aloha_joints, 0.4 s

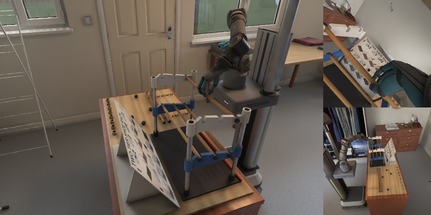R joints -19 18 38 93 -59 52 78, 450 344 325, 17 3 -99, 98 9 17, 7, tips 13 30 103, 19 50 104, 3 49 102. Torso joints 588. Base. Camera 835 987 704, -25 -82 -51, -95 30 -2
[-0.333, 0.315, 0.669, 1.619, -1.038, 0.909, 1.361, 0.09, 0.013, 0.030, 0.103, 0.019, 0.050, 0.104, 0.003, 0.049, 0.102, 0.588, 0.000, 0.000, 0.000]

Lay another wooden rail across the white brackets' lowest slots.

[-0.331, 0.310, 0.671, 1.614, -1.029, 0.914, 1.351, 0.09, 0.013, 0.029, 0.103, 0.019, 0.051, 0.103, 0.003, 0.050, 0.102, 0.588, 0.000, 0.000, 0.000]
